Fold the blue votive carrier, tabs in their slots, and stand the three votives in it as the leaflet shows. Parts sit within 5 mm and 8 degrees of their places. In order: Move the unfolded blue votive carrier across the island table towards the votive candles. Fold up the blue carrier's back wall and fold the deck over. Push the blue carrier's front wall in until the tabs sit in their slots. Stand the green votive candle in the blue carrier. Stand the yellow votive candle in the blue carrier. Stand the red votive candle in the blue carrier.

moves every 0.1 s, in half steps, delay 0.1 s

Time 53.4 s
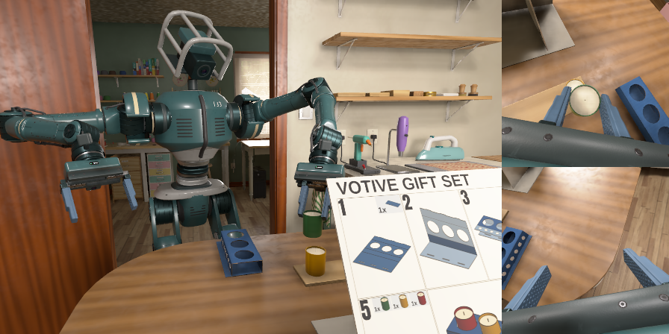C510 R423554406544574450425500434110e332508469 L531562415473575440409500541043e556486514

L438504528500490500500e457446485
L467502516500494500500e475474491
L477504511501494501500e486486495
L478502510e490490496
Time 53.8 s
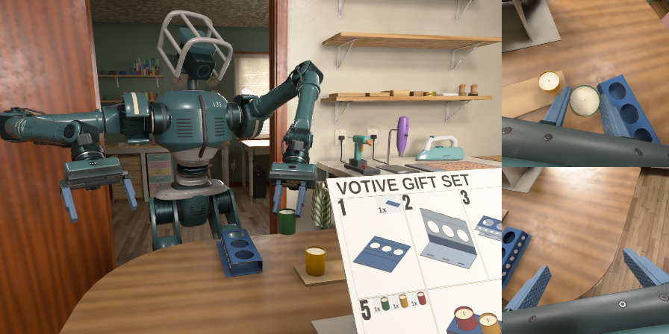C510 R423554406544574450425500434110e332509469 L519562421477575438406501535043e547473511

L475500510500496500500e490492496
L475502510500496500500e491494498
L475502510500494503500e499500499
L465504515501494501500e522520506
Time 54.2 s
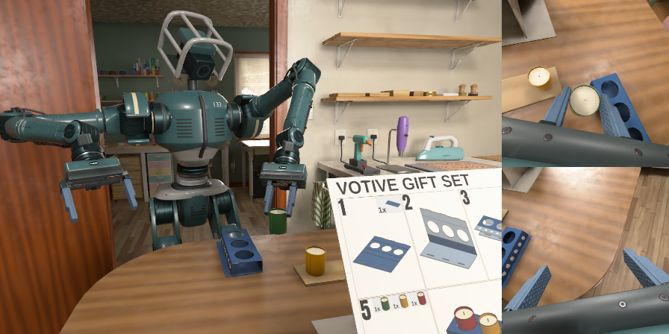C510 R423554406544574450425500434110e332509469 L514563423479575438405500532043e545471511

L445506526500490500500e547556510
L435504531499486501500e549572509
L447500523497488500500e528558501
L464500513499492499500
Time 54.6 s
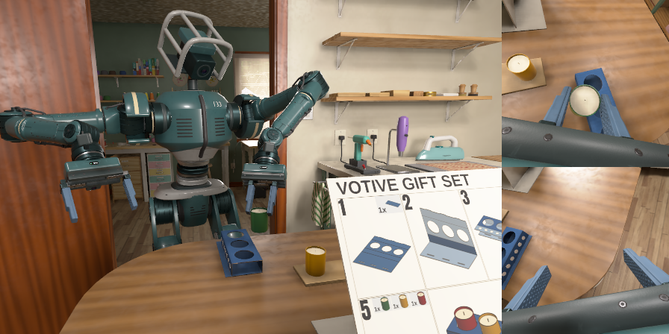C510 R423554406544574450425500434110e332508469 L502564428484575436403500524043e552481512

L482500505
L495500503
hold
hold
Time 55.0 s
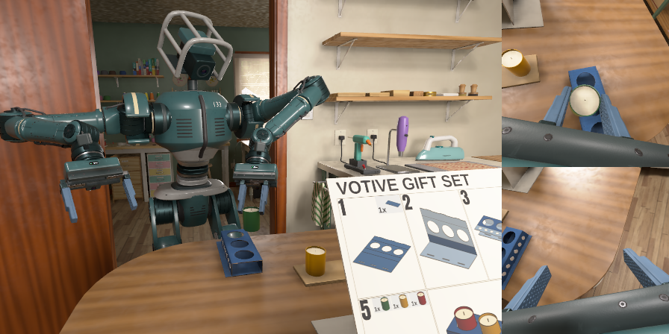C510 R423554406544574450425500434110e332509469 L499564430486575435402501522043e553485511

hold
L495502482
L488504462501502501500
L481512443501504501500
L479520436500504500500e455514457
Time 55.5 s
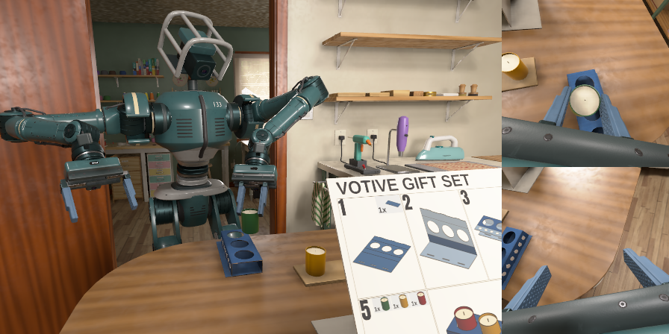C510 R423554406544574450425500434110e332509469 L498564426485575436403500523043e551485509

L485530451e464520465
L493536475
L500538492
L500530497
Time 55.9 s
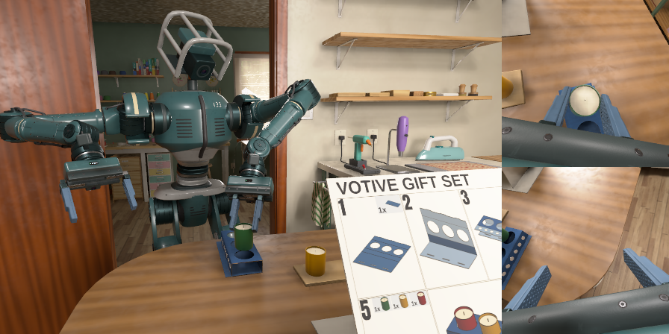C510 R423554406544574450425500434110e332509469 L494569416484575436403500524043e543490501

L500516500
hold
hold
L500510500
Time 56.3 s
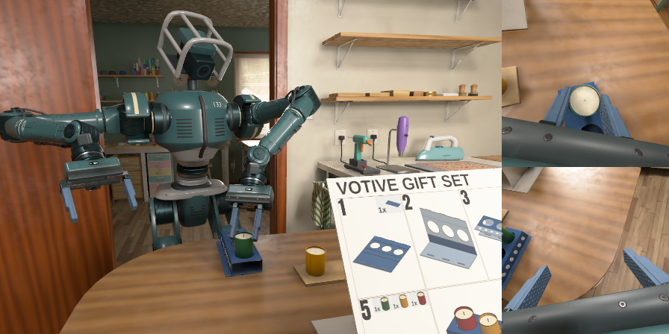C510 R423554406544574450425500434110e332509469 L494575415484575436403500524043e544493500

L500524500
L500530500
L501526499
L500514500
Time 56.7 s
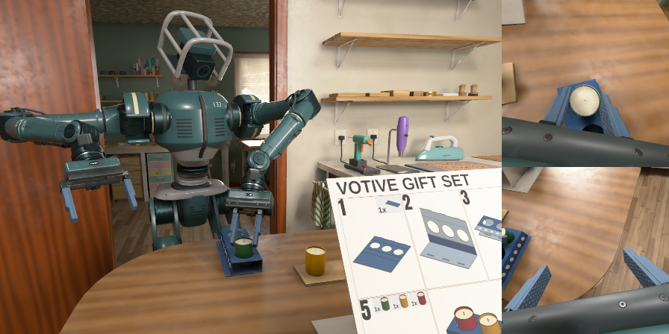C510 R423554406544574450425500434110e332509469 L494579415484575436403500524043e544497500

L500504500500500500514
L500500500500500500513
hold
hold
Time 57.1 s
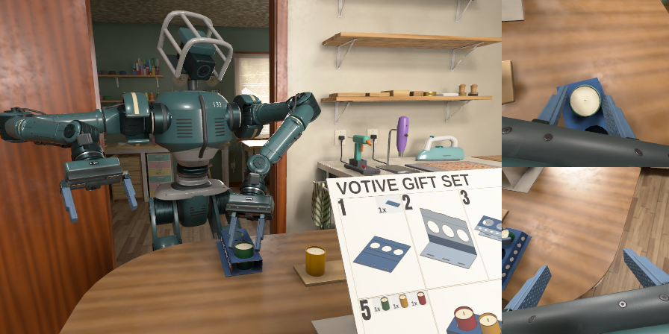C510 R423554406544574450425500434110e332509469 L494581415484575436403500524056e544499500

L500498503
L502482507e502478504
L503460511500500500508
L508436521500496500500
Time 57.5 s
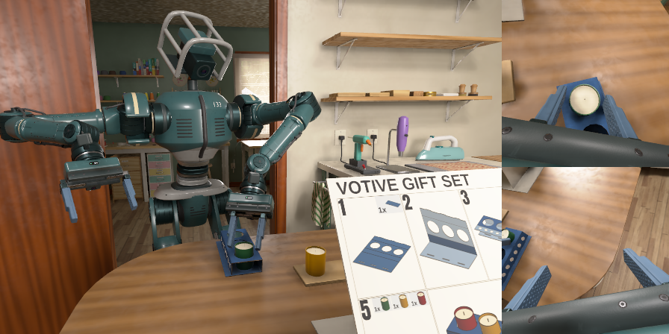C510 R423554406544574450425500434110e332509469 L494579416484575436403500524056e544497500

L519426527500490500500e521444530
L549442517500486500500e526456534
L582470501501484501500e532476536
L602496492501482501500e540508536
